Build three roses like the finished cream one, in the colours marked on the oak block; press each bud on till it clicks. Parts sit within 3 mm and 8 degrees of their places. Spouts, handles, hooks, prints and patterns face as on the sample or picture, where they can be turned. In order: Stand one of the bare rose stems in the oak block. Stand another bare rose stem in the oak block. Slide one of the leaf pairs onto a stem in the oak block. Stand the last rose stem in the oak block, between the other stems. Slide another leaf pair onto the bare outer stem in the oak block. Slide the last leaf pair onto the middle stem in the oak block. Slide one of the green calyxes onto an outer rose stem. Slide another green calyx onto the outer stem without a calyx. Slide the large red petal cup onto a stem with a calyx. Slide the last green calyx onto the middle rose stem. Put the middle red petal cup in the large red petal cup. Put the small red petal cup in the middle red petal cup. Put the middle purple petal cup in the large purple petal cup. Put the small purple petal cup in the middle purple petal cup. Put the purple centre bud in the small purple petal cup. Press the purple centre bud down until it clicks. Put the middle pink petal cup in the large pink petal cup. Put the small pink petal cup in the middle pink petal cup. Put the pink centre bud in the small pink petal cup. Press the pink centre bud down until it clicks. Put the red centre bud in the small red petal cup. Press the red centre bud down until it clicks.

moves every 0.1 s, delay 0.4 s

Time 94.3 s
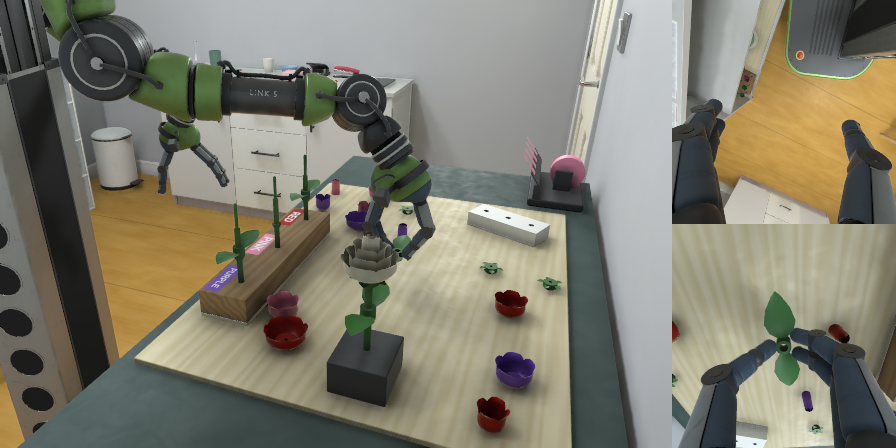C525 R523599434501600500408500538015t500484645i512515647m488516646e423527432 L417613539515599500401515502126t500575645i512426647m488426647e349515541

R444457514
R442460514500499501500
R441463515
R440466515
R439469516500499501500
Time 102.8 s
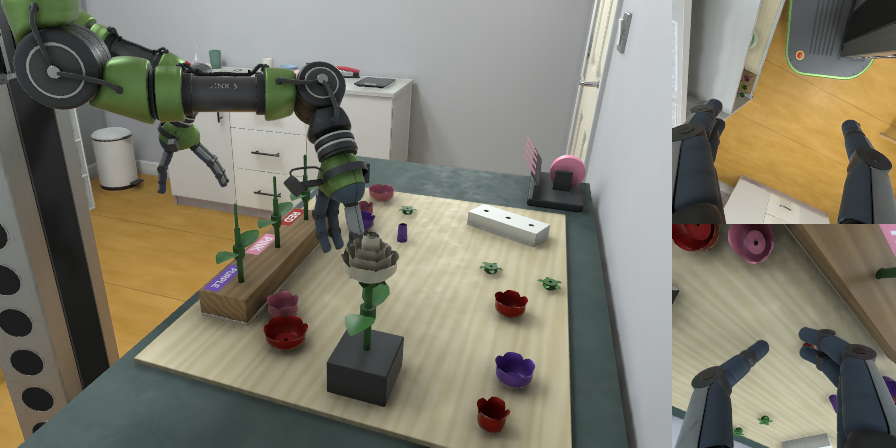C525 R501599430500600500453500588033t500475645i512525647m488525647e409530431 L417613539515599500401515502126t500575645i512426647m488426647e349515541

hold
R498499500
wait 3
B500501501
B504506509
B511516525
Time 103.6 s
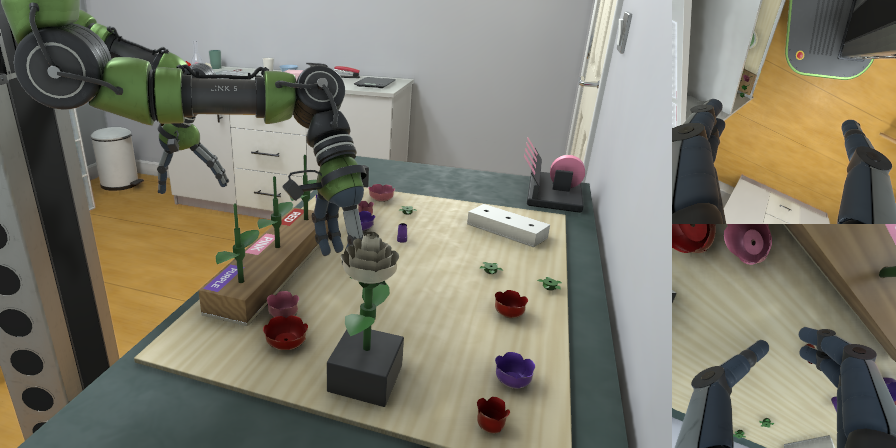C525 R501600430500600500454500589033t500475645i512525647m488525647e409530431 L417613539515599500401515502126t500575645i512426647m488426647e349515541

B518527542
B522537555
B525543564
B526544567
B525541563
B522536555
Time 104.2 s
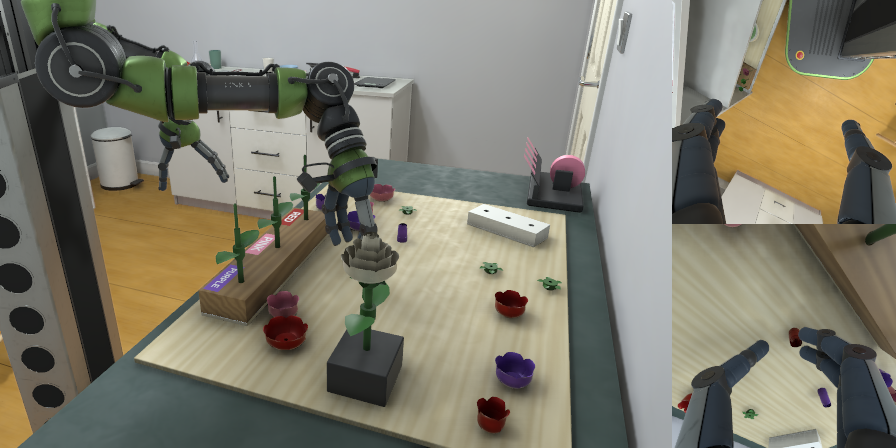C525 R507600443501600501448500586033t500475645i512525647m488525647e416530439 L416612546516599502401516496126t500575645i512426647m488426647e350515545

B516527542
B509515525
R499500495
hold
hold
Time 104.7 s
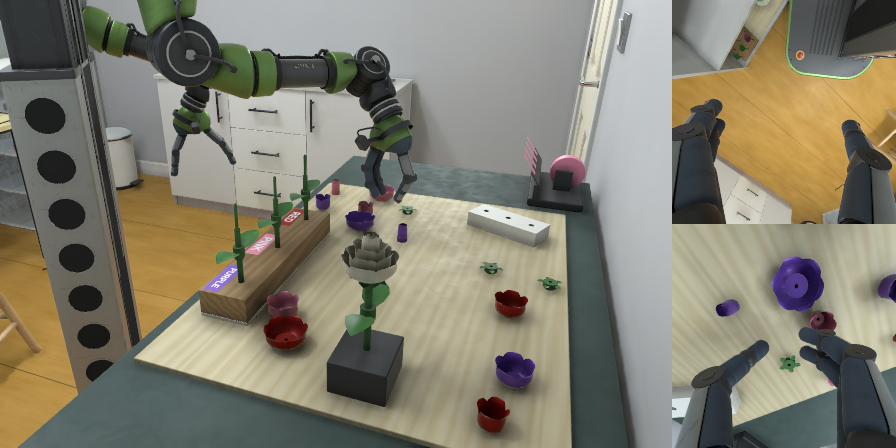C525 R527600499500600500430500571033t500475645i512525647m488525647e438530471 L414613578514599504405515473126t500575645i512426647m488426647e349515559

hold
hold
hold
hold
hold
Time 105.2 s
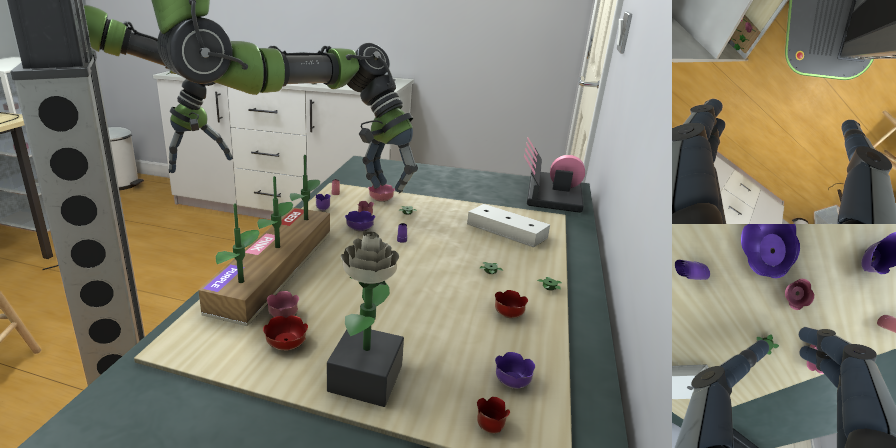C525 R528600507500600500427500568033t500475645i512525647m488525647e441530477 L412612581514599505406515469126t500575645i512426647m488426647e348515561

hold
hold
R501496499500502500500
R505493499500504500500
R514489499500507500500
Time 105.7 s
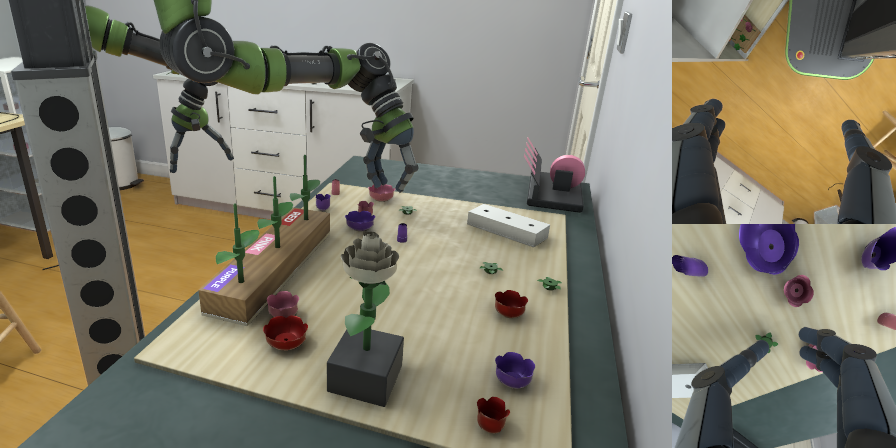C525 R528600508500600500427500568033t500475645i512525647m488525647e442530477 L412613582514599505406515469126t500575645i512426647m488426647e348515561

R521491499500510500500
R524501498500513500500
R522512498500514500500
R515518498500512500500
R508516499500509500500
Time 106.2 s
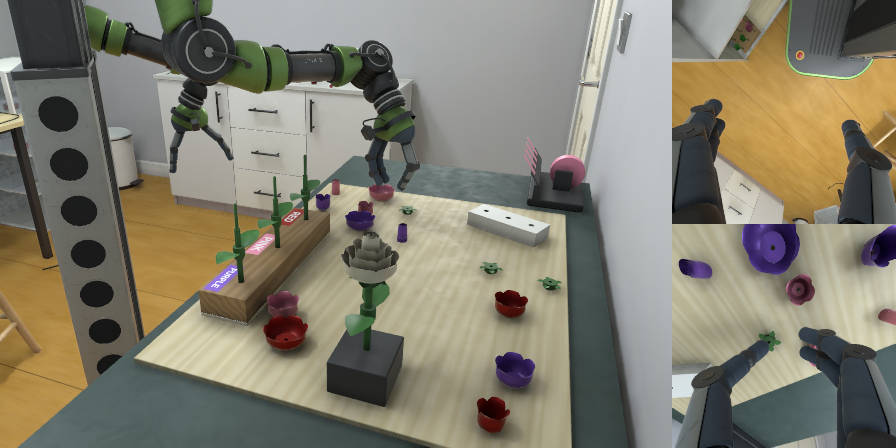C525 R530598507500600500429500571033t500475645i512525647m488525647e443530478 L412613582514599505406515469126t500575645i512426647m488426647e348515561

R503510499
R500505499
hold
hold
hold
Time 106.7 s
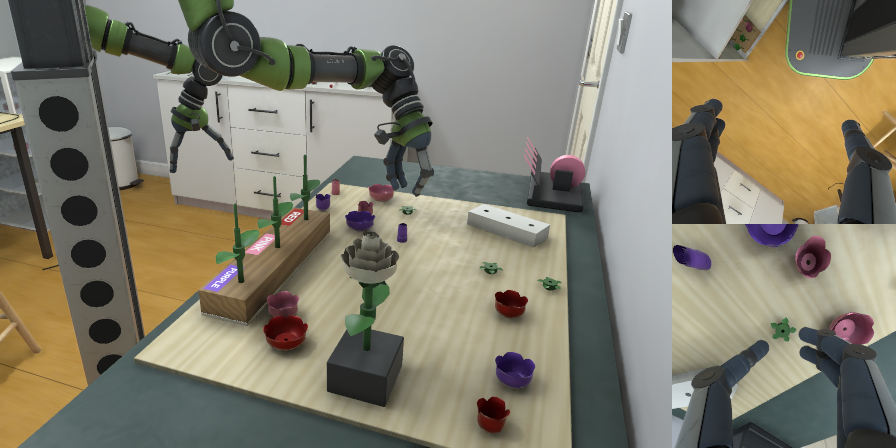C525 R538602507500600500442500582033t500475645i512525647m488525647e453528483 L413613582514599505406515469126t500575645i512426647m488426647e348515561

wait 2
R499502500
R499506500
R499512500
R499516501
R499520500
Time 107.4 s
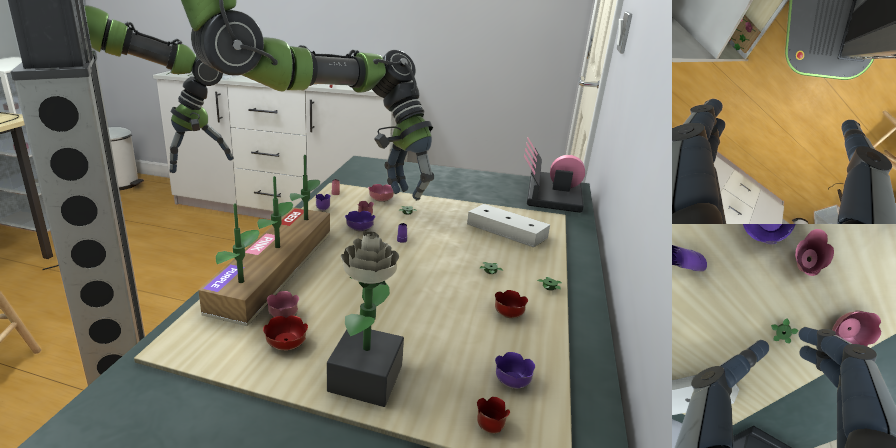C525 R538603507500600500444500583033t500475645i512525647m488525647e453528483 L412613582514599505406515469126t500575645i512426647m488426647e348515561

R499520500
R499516500
R500511500t500504500i500495500m500496500
R500507500t500505500m500495500
Rt500505500i500495500m500495500
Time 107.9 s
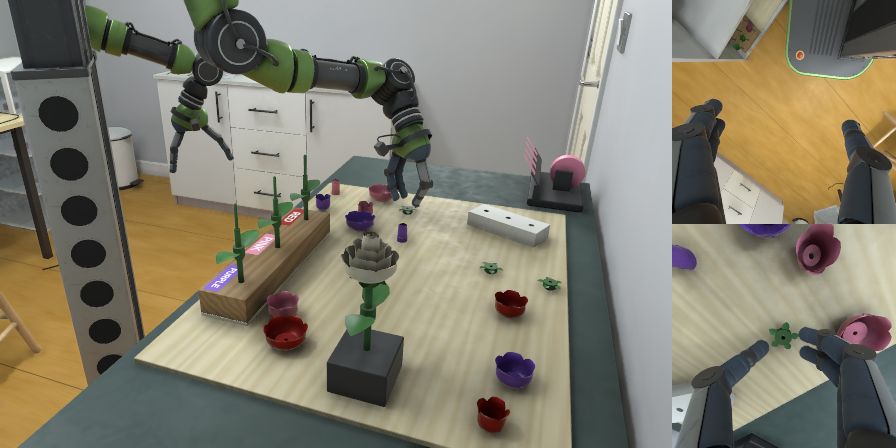C525 R538608507500600500444500583033t500475645i512525647m488525647e455527484 L412613582514599505406515469126t500575645i512426647m488426647e348515561

R499502499t500505500i500494500m500495500
Rt500505500m500495500
Rt500499500i500494500m500494500
Rt500499500i500494500m500494500
R499502499i500493499m500493499
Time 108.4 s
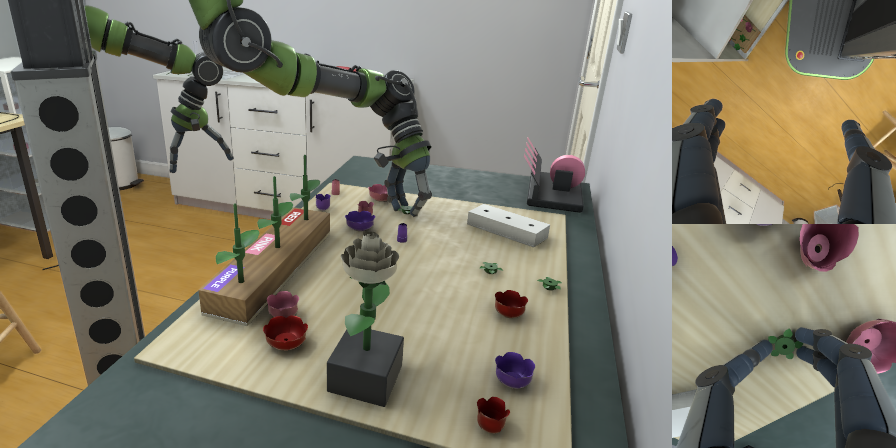C525 R538613507500600500444500583025t500479645i512520647m488520647e457527485 L412613582514599505406515469126t500575645i512426647m488426647e348515561

Ri500493499m500493499
Ri500493499m500493499
Ri500493499m500498499
R499499499i500498499m500497499
R499493498t500506498i500496498m500495498
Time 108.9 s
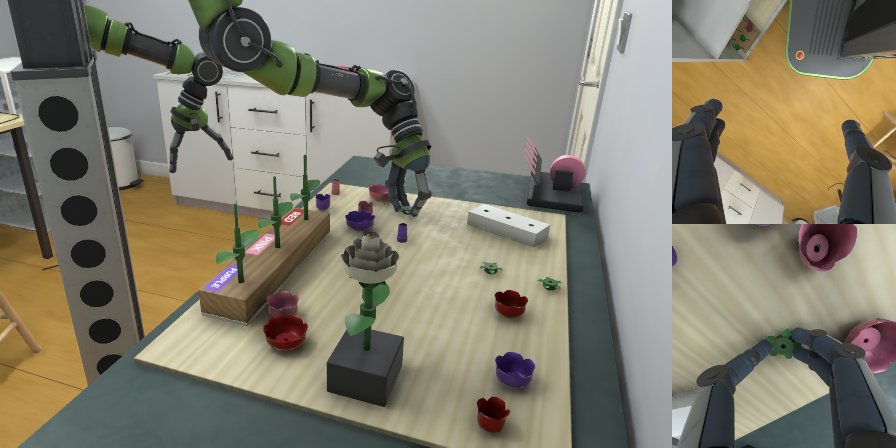C525 R538613507500600500444500583021t500478646i512516647m488516647e457527485 L412613582514599505406515469126t500575645i512426647m488426647e348515561

R497483497t500510497i500494498m500493498
R494470496500501500500i500494498
R486459491500502500500
R476451485500504500500i500493497m500493497
R467448479500505500500
R460448474500506501500
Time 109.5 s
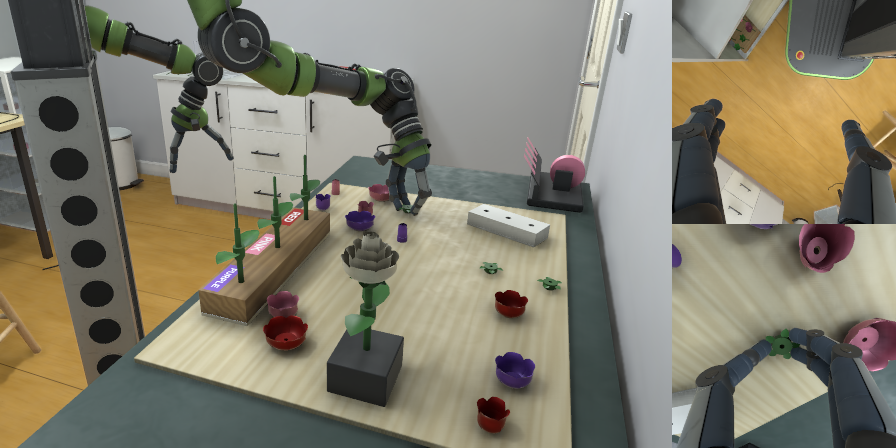C525 R538611507500600500444500583019t500478646i512514647m488514647e456527484 L413613582514599505406515469126t500575645i512426647m488426647e348515561

R455451470500506501500
R452454468500507501500
R450457467500508500500
R448460466500509501500
R447462465499510501500
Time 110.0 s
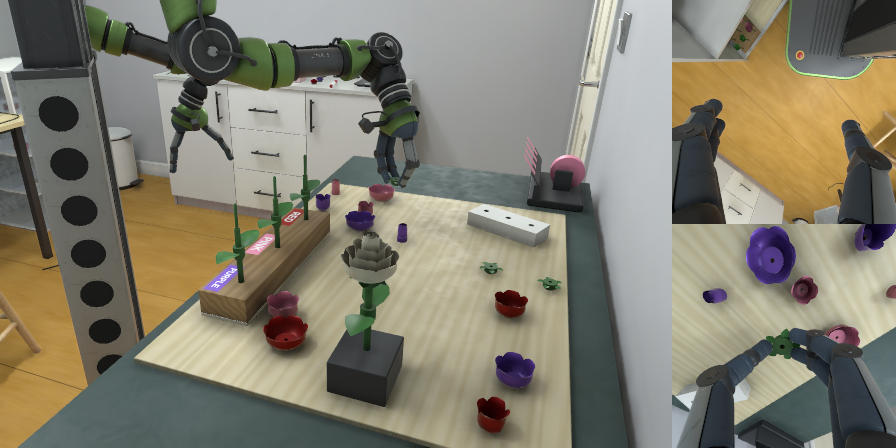C525 R529593501501600500448500586019t500478646i512514647m488514647e443530477 L412613582514599505406515469126t500575645i512426647m488426647e348515561

R447464465499511501500
R450468467499512500500
R456473471500512500500
R465480477500510501500
R475486483500507501500
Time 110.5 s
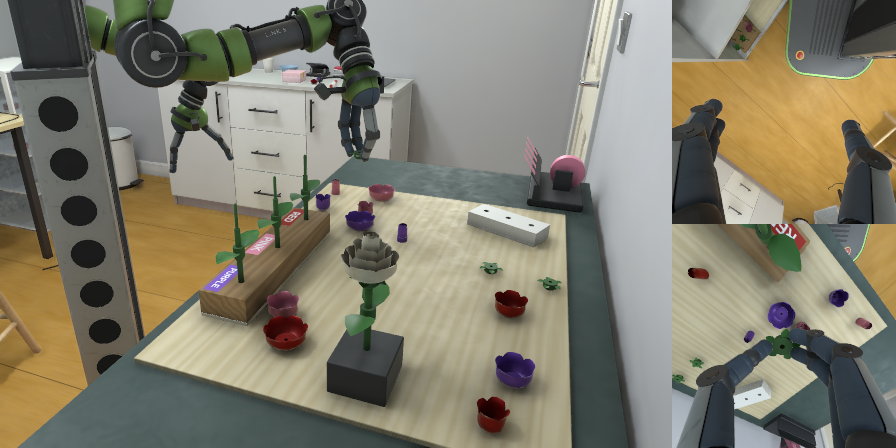C525 R509575488500600501458500591019t500478646i512514647m488514647e423530468 L412613582514599505406515469126t500575645i512426647m488426647e348515561

R485491490500505501500
R492496495
hold
hold
hold
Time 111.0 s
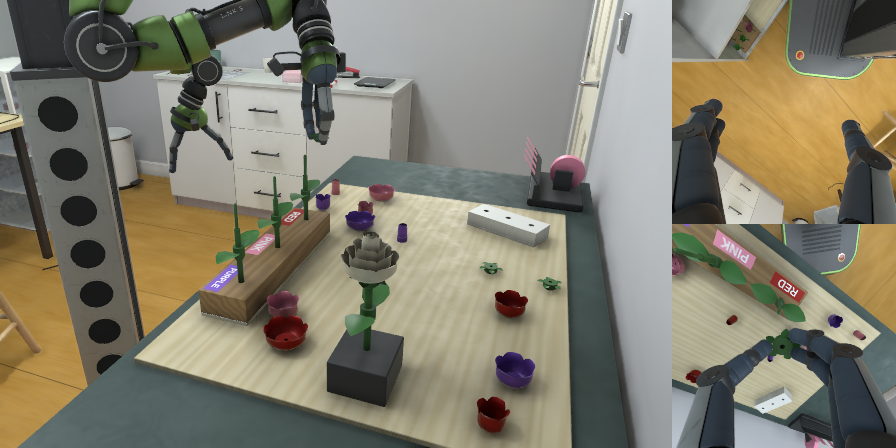C525 R492565477500600501472500596019t500478646i512514647m488514647e408527463 L412613582514599505406515469126t500575645i512426647m488426647e348515561

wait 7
R501500500
hold
hold
hold
R498503500
R495507499
R490511498
R487513498
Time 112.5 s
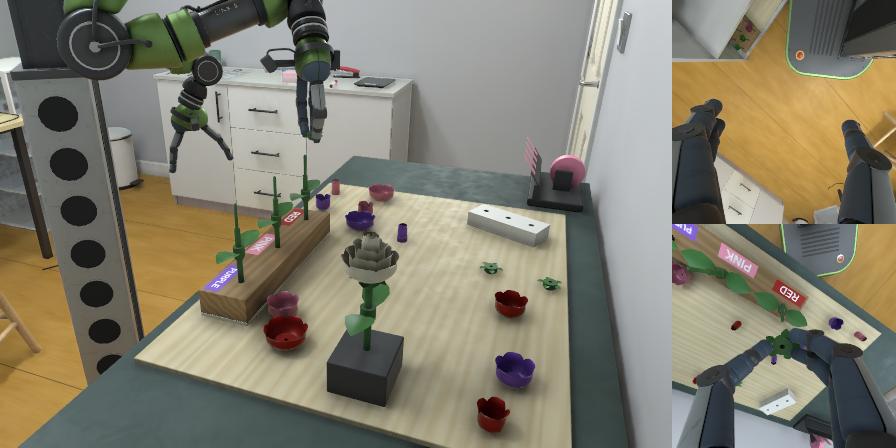C525 R490564476500600500474499597019t500478646i512514647m488514647e407526462 L412613582514599505406515469126t500575645i512426647m488426647e348515561

R489513498
R493512499
R497510500
R500510500
R501511500
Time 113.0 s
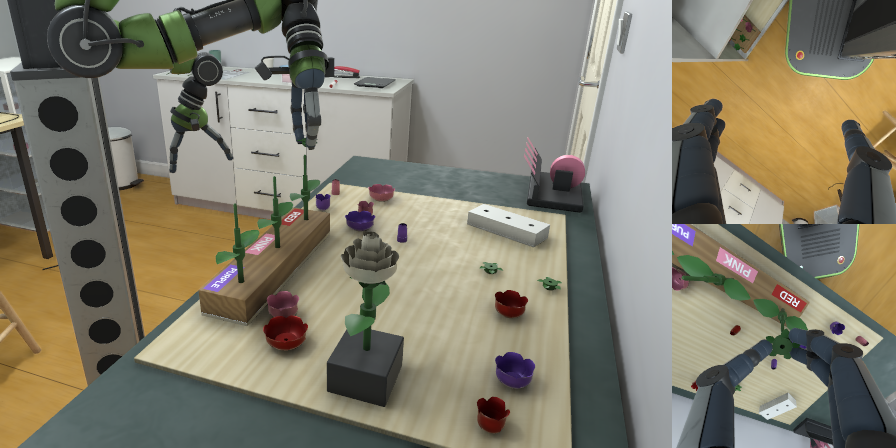C525 R487567475500600500475500597019t500478646i512514647m488514647e404525461 L412613582514599505406515469126t500575645i512426647m488426647e348515561

R500513500
R500518500
R500521500
R500521500
R500517500
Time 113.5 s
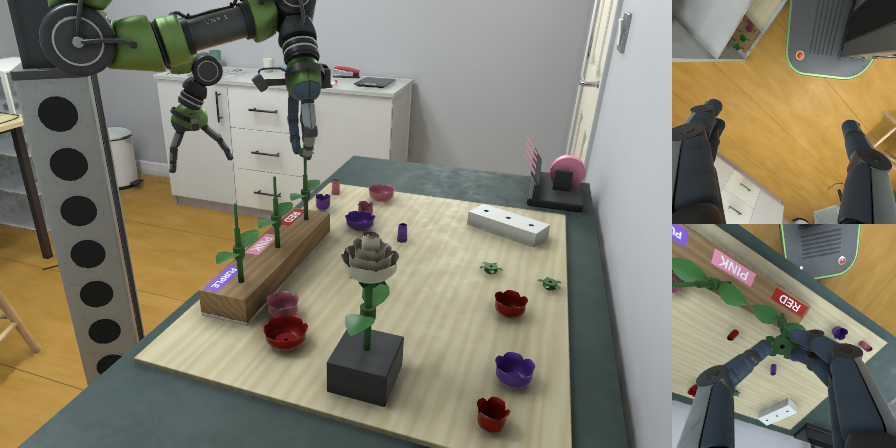C525 R486572475500600501474499597019t500478646i512514647m488514647e402524460 L412613582514599505406515469126t500575645i512426647m488426647e348515561

hold
R500505500
hold
hold
hold
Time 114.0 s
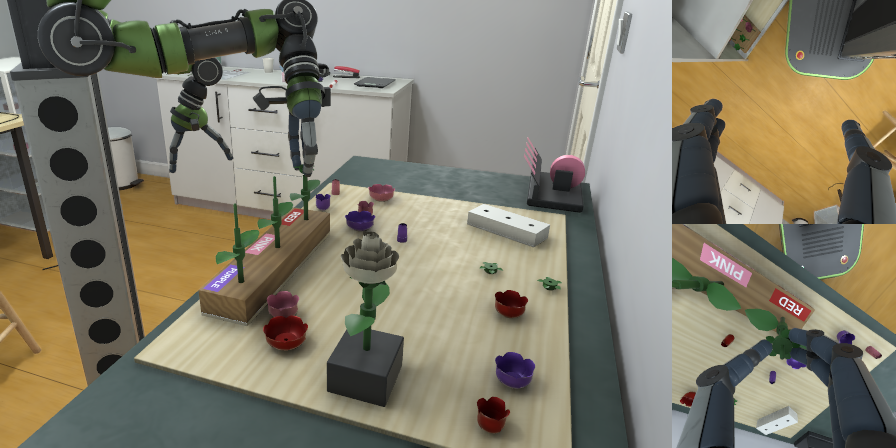C525 R486579475500600500474500597019t500478646i512514647m488514647e402524460 L412613582514599505406515469126t500575645i512426647m488426647e348515561

R500500499t500506498i500495499m500495499
R500500498t500502500i500498500m500498500
R500501498t500499500i500501500m500501500
R500502499
R500503500t500499499i500501499m500501499
Rt500498500i500503500m500503500
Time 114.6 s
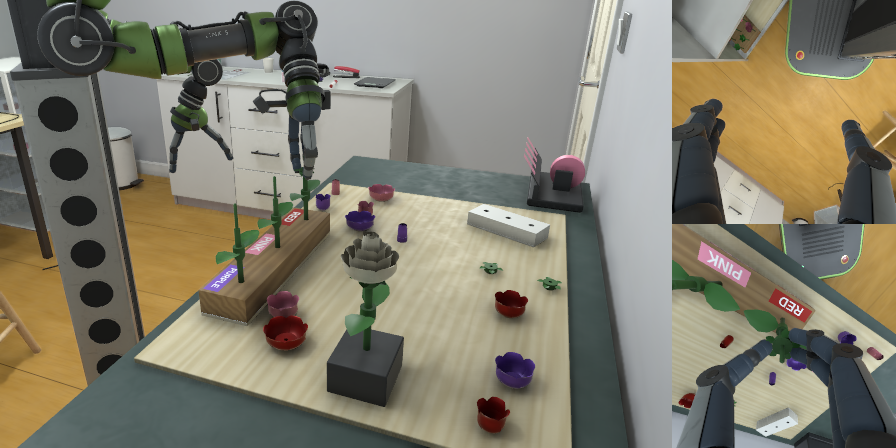C525 R486580475500600500474499597019t500478646i512514647m488514647e402524460 L412613582514599505406515469126t500575645i512426647m488426647e348515561

Rt500492500i500511500m500511500
Rt500489500i500516499m500516499
Rt500494499i500512499m500512499
Rt500500499i500505500m500505500
Rt500502500
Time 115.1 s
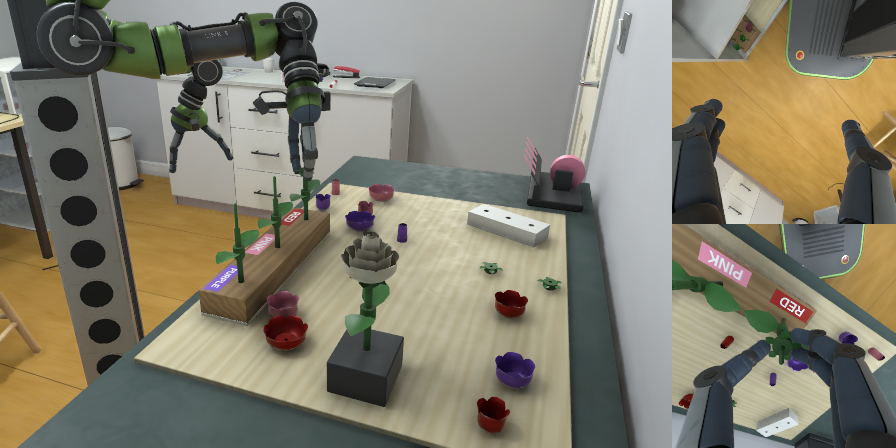C525 R486581474500600500474500597023t500476646i512516647m488516647e401524460 L412613582514599505406515469126t500575645i512426647m488426647e348515561

hold
Ri500499500
Rt500501500
R500499501
R500498501
R500492501
R501486500t500504500i500496500m500495500
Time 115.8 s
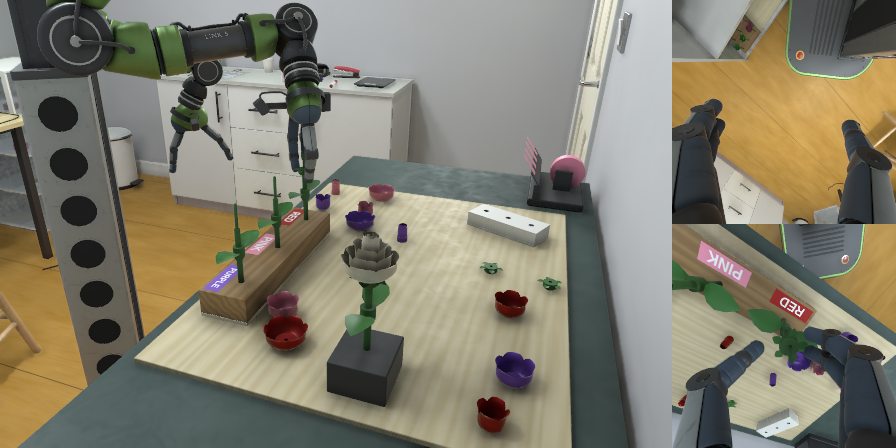C525 R486581474500600500474499597043t500469645i512529647m488530647e401524460 L412613582514599505406515469126t500575645i512426647m488426647e348515561

R507477498499499500500t500503500i500498500m500497500
R515471494499498500500t500506499i500495499m500495499
R532472488500498500500t500501500i500499500m500499500
R548479482500497500500t500504499i500496499m500496499
R560489478500497500500t500501500i500499500m500499500
R566498476499496500500t500504499i500497499m500497499
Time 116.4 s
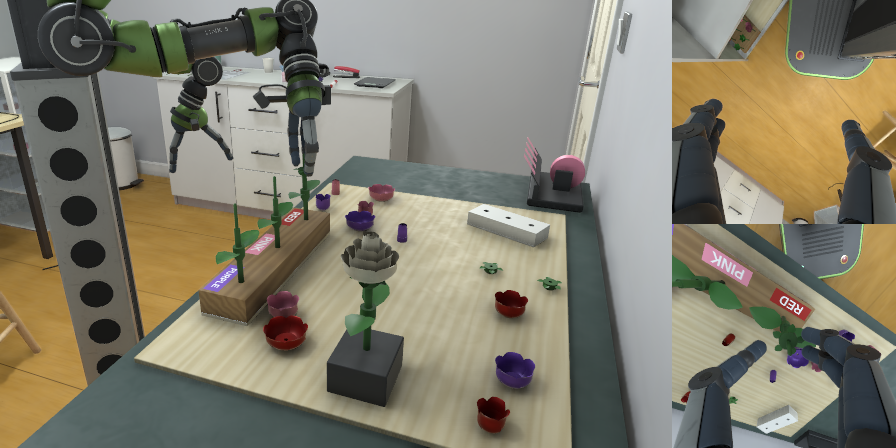C525 R486577475500600500474500597037t500472645i512527647m488527647e402524460 L412613582514599505406515469126t500575645i512426647m488426647e348515561

R567506475499496499500t500498501i500500501m500501501
R567511474500496499500t500498501i500501501
R566516474500496499500
R565519475
R563522476499496499500
